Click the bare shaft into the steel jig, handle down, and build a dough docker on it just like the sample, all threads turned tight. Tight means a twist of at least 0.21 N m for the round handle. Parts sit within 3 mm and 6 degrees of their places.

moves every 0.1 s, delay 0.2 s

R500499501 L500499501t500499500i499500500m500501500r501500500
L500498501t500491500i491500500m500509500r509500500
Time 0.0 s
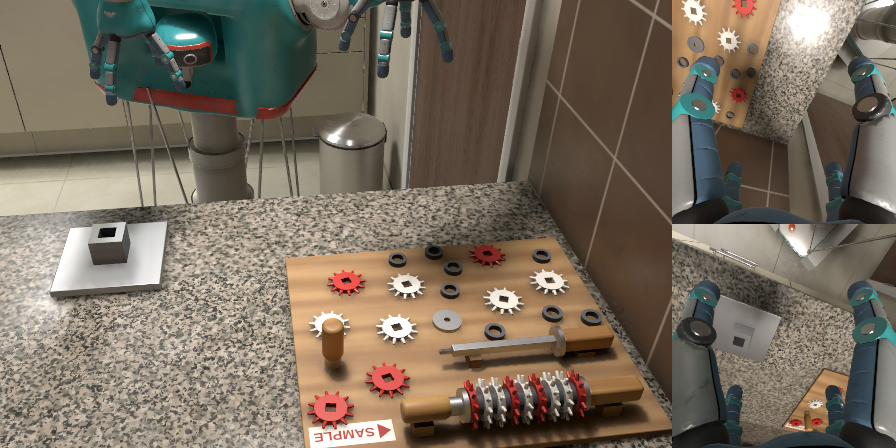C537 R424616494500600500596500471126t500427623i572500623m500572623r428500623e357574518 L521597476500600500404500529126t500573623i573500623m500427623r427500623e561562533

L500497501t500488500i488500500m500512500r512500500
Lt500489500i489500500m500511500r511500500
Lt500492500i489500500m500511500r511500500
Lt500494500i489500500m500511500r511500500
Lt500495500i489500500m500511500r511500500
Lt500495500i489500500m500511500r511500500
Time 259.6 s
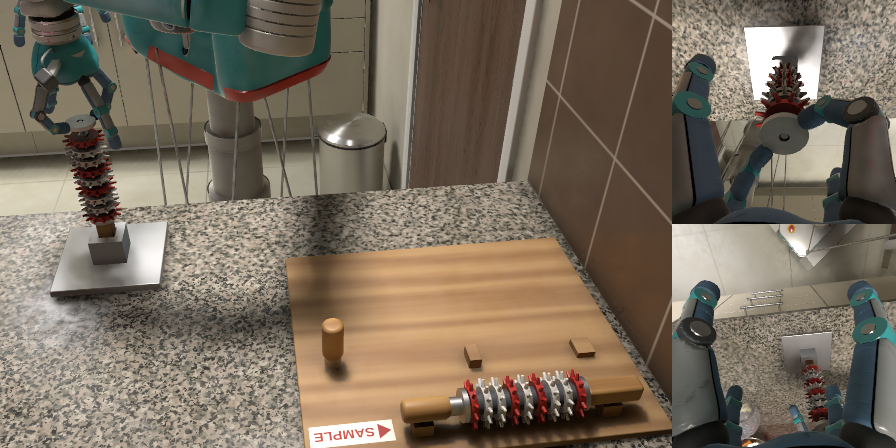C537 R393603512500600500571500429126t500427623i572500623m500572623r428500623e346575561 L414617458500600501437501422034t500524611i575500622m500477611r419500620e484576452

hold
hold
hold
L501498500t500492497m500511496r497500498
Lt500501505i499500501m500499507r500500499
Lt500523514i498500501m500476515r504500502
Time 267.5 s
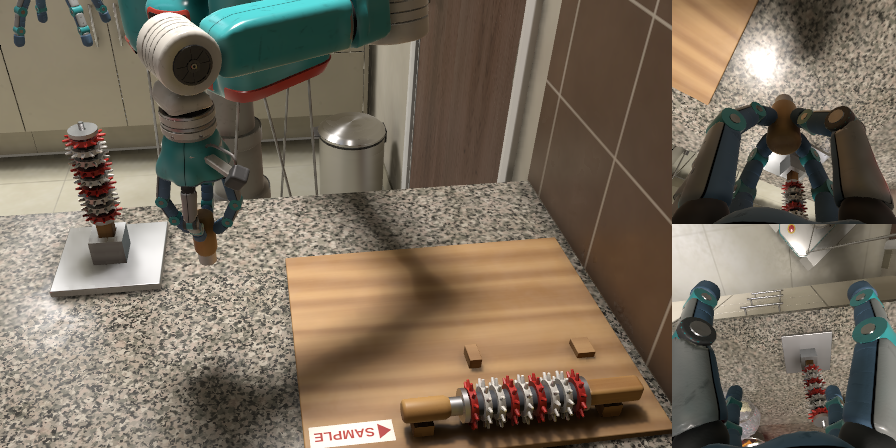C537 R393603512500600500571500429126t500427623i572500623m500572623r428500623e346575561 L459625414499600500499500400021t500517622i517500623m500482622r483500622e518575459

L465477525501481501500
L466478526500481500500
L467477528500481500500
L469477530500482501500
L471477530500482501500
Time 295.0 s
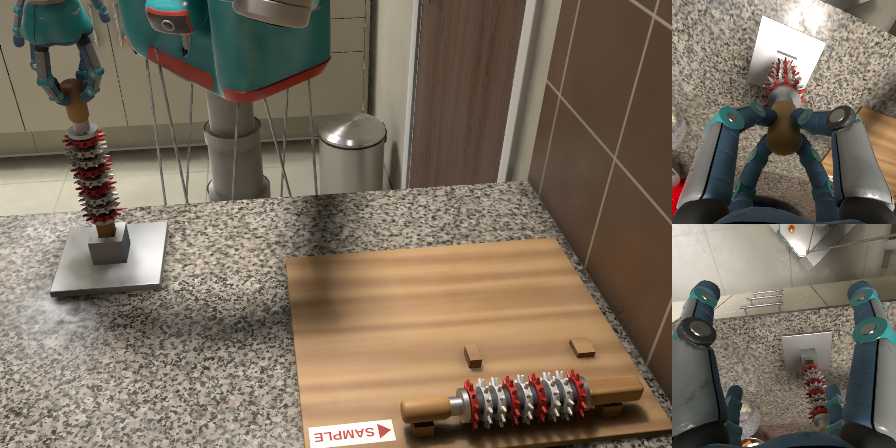C537 R392603512500600500571500429126t500427623i572500623m500572623r428500623e346575561 L414605458500600500540500592021t500517621i517500621m500482622r482500622e484568453

L501497501500555500500t500483490i477501486m500525484r526501483
L501497501500542500500i476501485m500526483r528501482
L501497502500521500500t500488494i483501492m500519490r520501489
Li484501492m500518490r519501489
Li484501492r520501489
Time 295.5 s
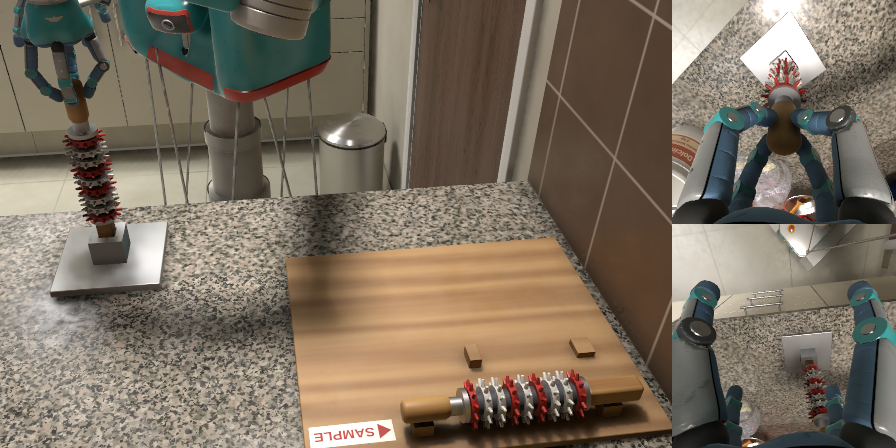C537 R392603512500600500571500429126t500427623i572500623m500572623r428500623e346575561 L414605458500600500598500519021t500517621i517500621m500482622r482500622e483571453

Li484501492r520501490
Lt500494497i492501496m500510495r511501495
Lt500500499i499500500m500501500r501500500
Lt500501500i501500500m500499500r499500500
L501498501t500503500i503500500m500498500r498500500
Lt500503500i504500500m500497500r497500499
Lt500506500i506500500m500494500r494500499
Lt500506501i506500501m500494500r494500500
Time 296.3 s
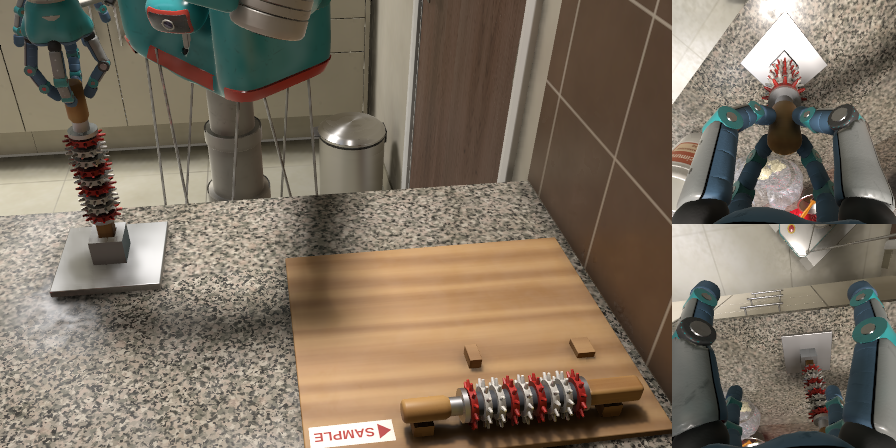C537 R393603512500600500571500429126t500427623i572500623m500572623r428500623e346575561 L414605458500600500599500515026t500519622i519500622m500480622r479500623e483571453

Lt500505501i505500501m500495501
Li504500501
hold
L501499501500488500500t500501500m500499500
L501499501499465500500e502495501
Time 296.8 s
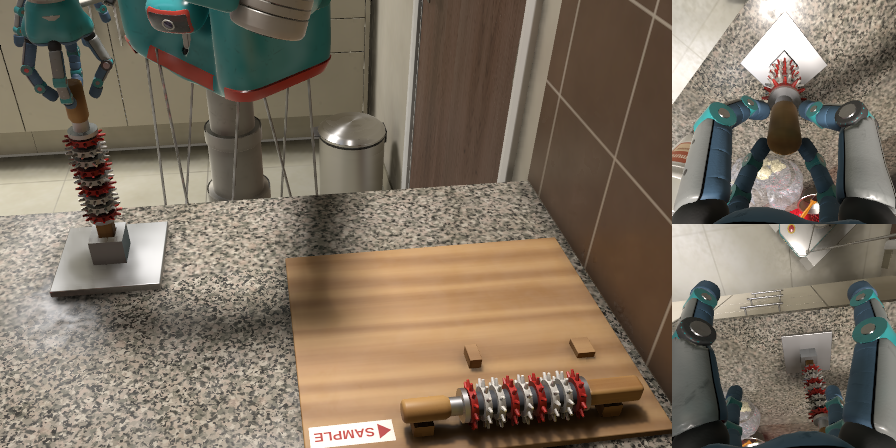C537 R393603512500600500571500429126t500427623i572500623m500572623r428500623e346575561 L414605458500600500599500515040t500526623i526500623m500473623r473500623e483571453

L501498501499450500500
L500498501500445501500
L500499500500445501500e502493502
L501499500500445500500
L501498501500444500500
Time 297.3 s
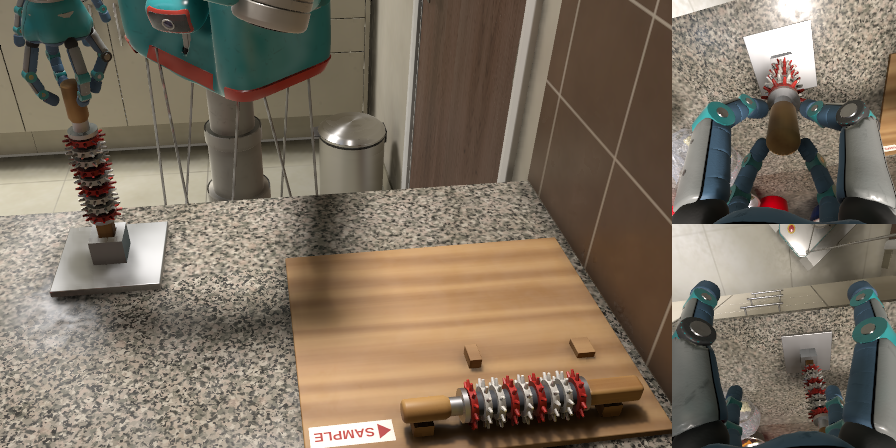C537 R393603513500600500571500429126t500427623i572500623m500572623r428500623e346575561 L414605458500600500570500572041t500527623i527500623m500473623r473500623e483569453

L501498501500445500500
L501498501500445501500
L501498501499445501500e503493502
L501499501500445500500
L501498501500445500500
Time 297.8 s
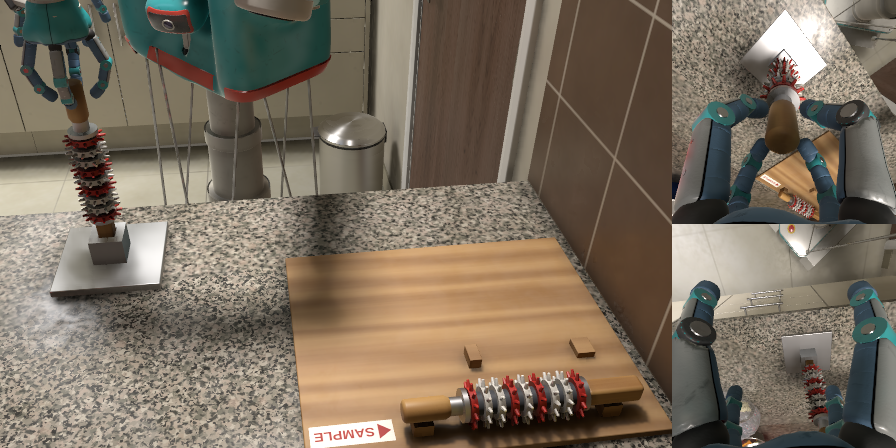C537 R393603512500600500571500429126t500427623i572500623m500572623r428500623e346575561 L414605458500600500463500593041t500527623i527500623m500472623r473500623e485565454

L501499500500445500500
L500499500500445501500e502492503
L500498501499445501500
L501498502499444500500
L501499501500445500500
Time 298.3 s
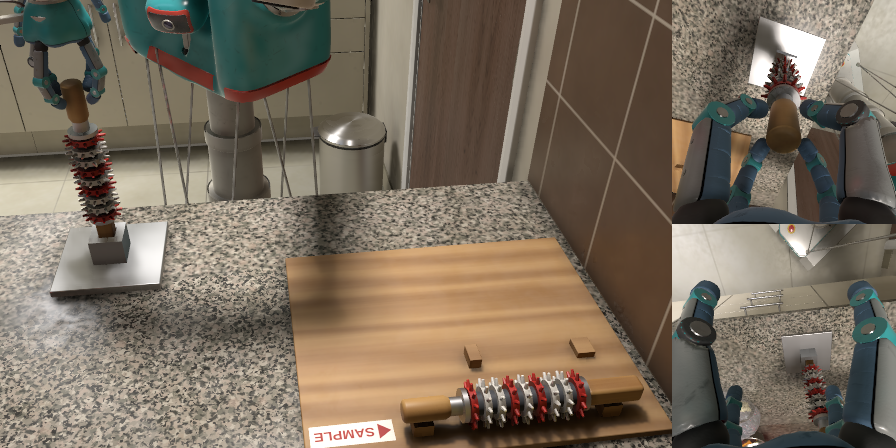C537 R393603512500600500571500429126t500427623i572500623m500572623r428500623e346576561 L414605458500600500403500526041t500527623i527500623m500472623r473500623e485562455

L501499500500445500500
L501498500500445500500e501492503
L501498501500445501500
L501498501500445501500
L501499501500445500500
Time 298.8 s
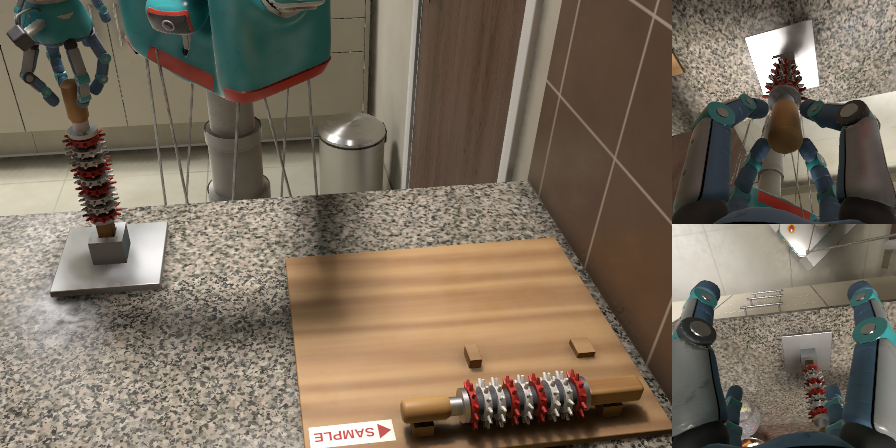C537 R393603512500600500571500429126t500427623i572500623m500572623r428500623e346575561 L414605458500600500429500430041t500527623i527500623m500472623r473500623e485559456

L500499501500444500500
L500499501499445500500e500492503
L501498501499445500500t500492500i492500500m500508500r507500500
L501498501500445500500t500489500i489500500m500512500r511500500
L501499501500457500500t500489500i488500500m500512500r511500500
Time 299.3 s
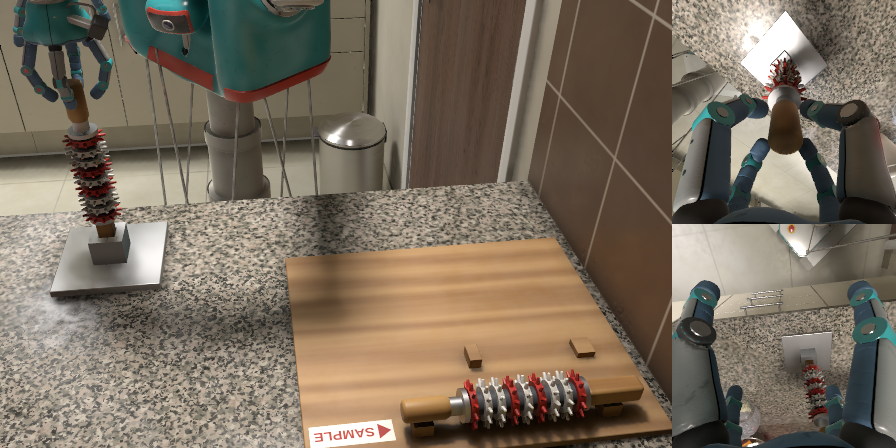C537 R392603512500600500571500429126t500427623i572500623m500572623r428500623e346575561 L414605458500600499535500406041t500527623i527500623m500473623r473500623e486555458

L501499500500479500500t500496500i496500500m500504500r504500500
L501499501500507500500t500496497i493500496m500508495r508500495
L501499501500534500500t500489493i485500491m500517490r517500490
L501499501500550500500t500486492i481500488m500521487r521500487e500505498
L501498501500555500500t500487493i482500490m500520489r520500489
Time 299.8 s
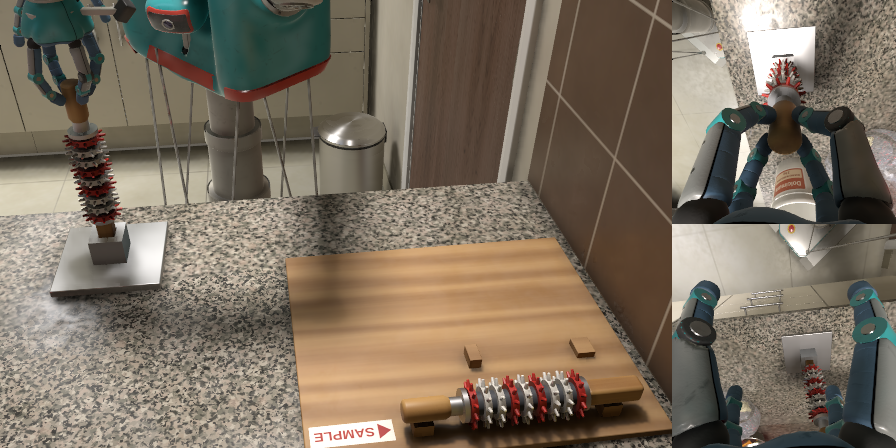C537 R392603513500600500571500429126t500427623i572500623m500572623r428500623e346575561 L414605458500600500571500429024t500519623i518500623m500481624r480500623e486554458

L501497501500555500500i483500490m500519489
L501498501500556500500
L501498502500556500500e499504498
L501497502500555500500
L501497502500555500500t500486493i482500490m500520489r521500489
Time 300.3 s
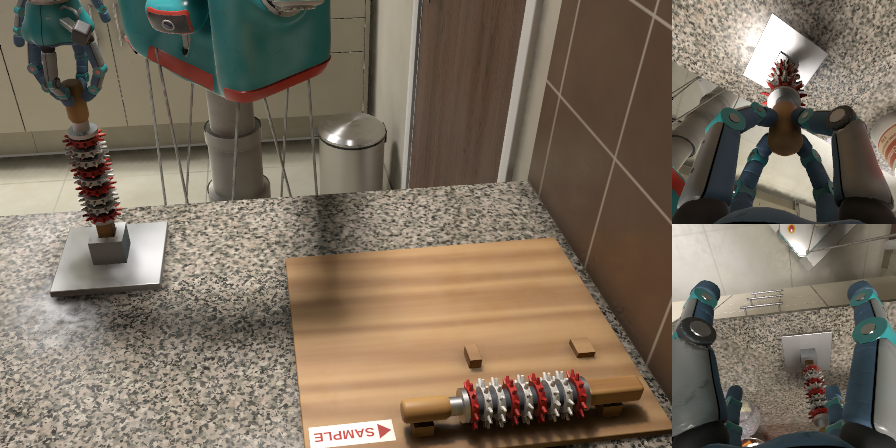C537 R392603512500600500571500429126t500427623i572500623m500572623r428500623e346575561 L414605458500600500479500402022t500518622i516500622m500482622r481500622e486558457

L501498502500556499500t500484491i479500487m500523486r524500486
L501497502500555499500t500482490i476500485m500525484r526500484
L501497503500555500500t500481489i475500484m500527483r527500483
L501497503500556500500e500503499
L501497502500555499500
